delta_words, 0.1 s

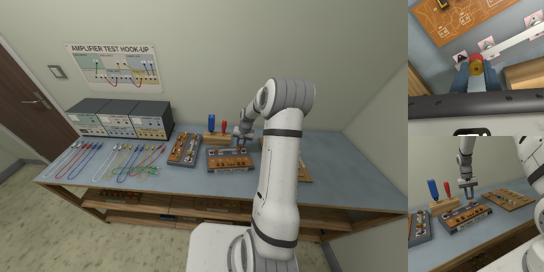R 227 622 583, 0 100 0, -94 0 33, 23. Base. Camera 717, 0 68 73, 100 0 0

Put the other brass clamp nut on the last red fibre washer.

R left 1 down 2 tipaway 0 close 10 B500500500
